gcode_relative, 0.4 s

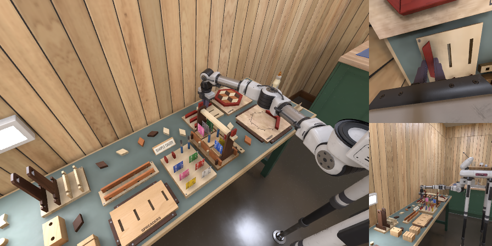R 934 -36 38, 0 0 -100, -100 0 0, 17. Base. Camera 258 570 809, 58 -37 -72, -57 -82 -4

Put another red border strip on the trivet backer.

G91 G1 X-18.6 Y-18.9 Z35.4 A0.0 B0.0 C8.8 S9.9
